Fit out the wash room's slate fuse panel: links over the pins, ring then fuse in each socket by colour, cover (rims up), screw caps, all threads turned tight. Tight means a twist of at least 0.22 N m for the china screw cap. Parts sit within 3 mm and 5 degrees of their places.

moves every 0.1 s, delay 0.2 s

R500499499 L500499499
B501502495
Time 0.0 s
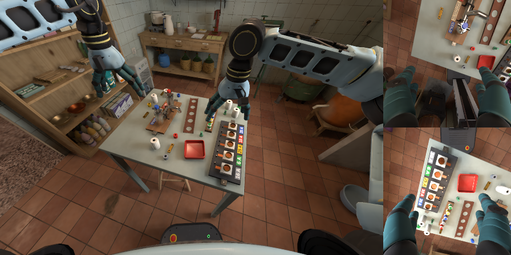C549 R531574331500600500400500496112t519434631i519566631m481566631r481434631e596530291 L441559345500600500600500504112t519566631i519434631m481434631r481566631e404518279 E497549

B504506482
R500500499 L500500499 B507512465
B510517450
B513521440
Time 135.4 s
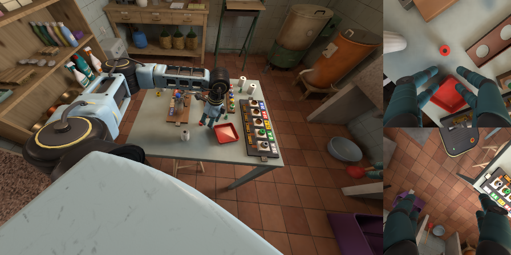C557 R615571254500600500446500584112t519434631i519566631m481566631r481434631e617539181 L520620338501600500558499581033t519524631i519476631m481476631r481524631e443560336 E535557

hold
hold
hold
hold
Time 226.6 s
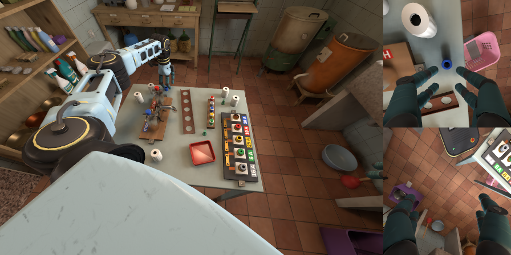C557 R615571254500600500446500584112t519434631i519566631m481566631r481434631e617539181 L466622407500600500526500597031t519524631i519476631m481476631r481524631e439556336 E535557

L500503498
L500508498
L500514498
L500518498
L500517498
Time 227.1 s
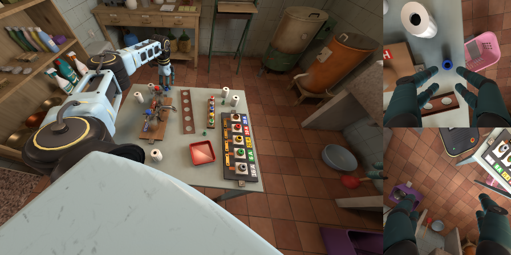C557 R615571254500600500446500584112t519434631i519566631m481566631r481434631e617539181 L466624407500600500526500597031t519524631i519476631m481476631r481524631e440557336 E535557

L500513499
L500506499
hold
hold
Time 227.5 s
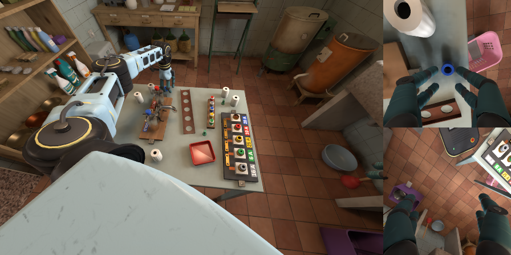C557 R615571254500600500446500584112t519434631i519566631m481566631r481434631e617539181 L466629407500600500526500597031t519524631i519476631m481476631r481524631e442559335 E535557

hold
Lt500496500i500505500m500505500r500496500
hold
Lt500496500i500505500m500505500r500496500
Lt500496500i500504500m500504500r500496500
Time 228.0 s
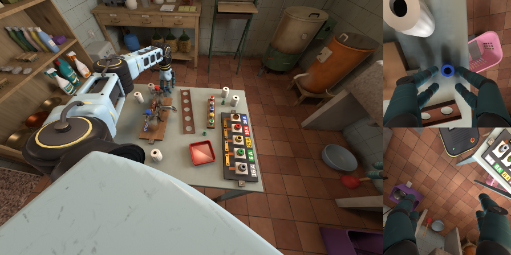C557 R615571254500600500446500584112t519434631i519566631m481566631r481434631e617539181 L466630407500600500526500597027t519522631i519478631m481478631r481522631e441559335 E535557

Lt500500501i500502500m500501500r500499500
Lt500497499i500507498m500506498r500494498
Lt500496498i500509497m500507497r500493498
Lt500497499i500504498m500504499r500497499
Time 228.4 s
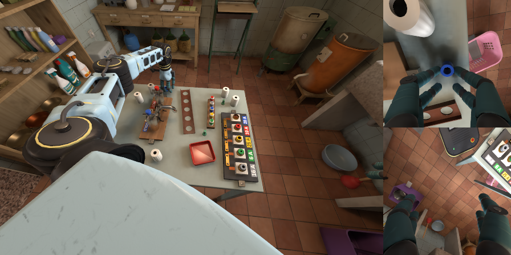C557 R615571254500600500446500584112t519434631i519566631m481566631r481434631e617539181 L466629407500600500526500597022t519519631i519482631m481482631r481519631e441559336 E535557

Lt500497500i500505499m500502500r500498500
Lt500496499
Lm500501500
Li500506498m500502500r500499500
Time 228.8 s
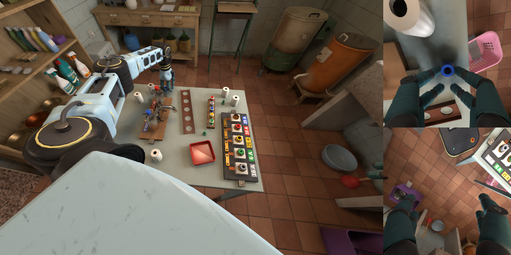C557 R615571254500600500446500584112t519434631i519566631m481566631r481434631e617539181 L466630407500600500526500597020t519519631i519483631m481487629r481514629e441559335 E535557

Lt500496499i500507498r500499500
hold
Li500508497m500501499r500499499
Lr500499499
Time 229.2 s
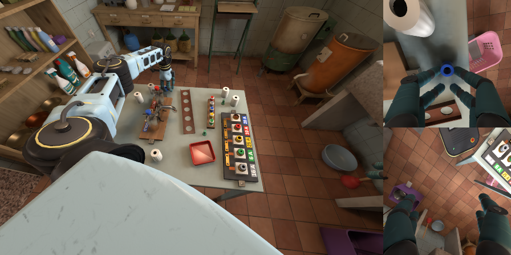C557 R615571254500600500446500584112t519434631i519566631m481566631r481434631e617539181 L466629407500600500526500597019t519518631i519483631m481489630r481513630e441559335 E535557

L499498498m500501499r500498499
L499496499t500495499
L499489499m500501500
L500480499
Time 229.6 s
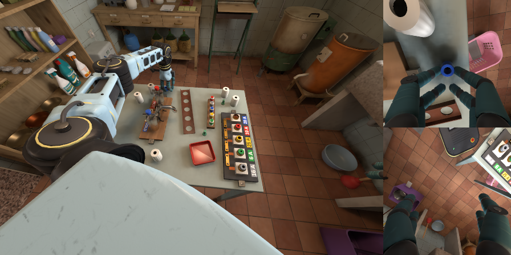C557 R615571254500600500446500584112t519434631i519566631m481566631r481434631e617539181 L466629407500600500526500597019t519518631i519483631m481490629r481511629e441559335 E535557

L500475498t500494498i500508498
L500476498m500501500r500499500
L499482498i500509497
L500489499r500499500
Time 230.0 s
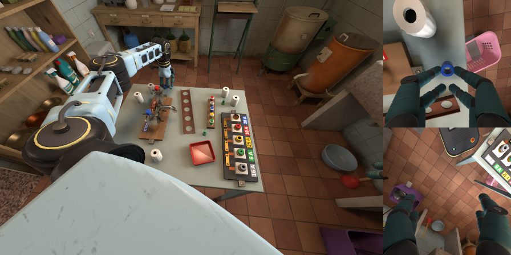C557 R615571254500600500446500584112t519434631i519566631m481566631r481434631e617539181 L466623407500600500526500597019t519518631i519483631m481491629r481511629e439556335 E535557

Li500510497
Lm500501499
Lr500499499
Lt500494498
